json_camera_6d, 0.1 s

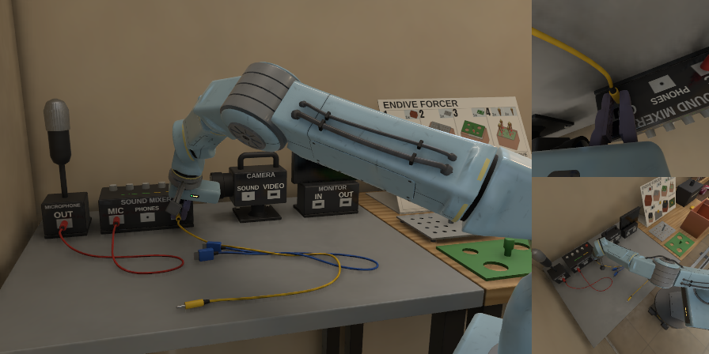R -194 78 1060, -28 79 54, -95 -15 -27, 9. Camera 372, 0 -97 -24
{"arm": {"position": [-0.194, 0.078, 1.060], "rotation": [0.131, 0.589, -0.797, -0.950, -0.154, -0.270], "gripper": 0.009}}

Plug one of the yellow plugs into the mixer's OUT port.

{"arm": {"position": [-0.193, 0.078, 1.059], "rotation": [0.130, 0.589, -0.797, -0.952, -0.152, -0.267], "gripper": 0.000}}
